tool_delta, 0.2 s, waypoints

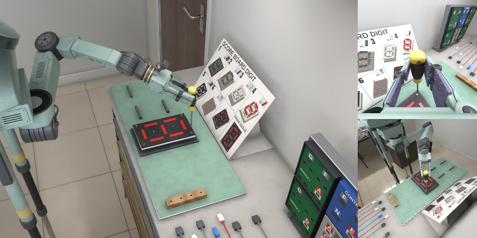R 41 880 1096, 89 36 -28, -30 1 -95, 33. Base. Camera 1115, 0 67 74, 100 0 0

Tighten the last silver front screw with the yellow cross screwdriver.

R501502500525500490491 B500500500
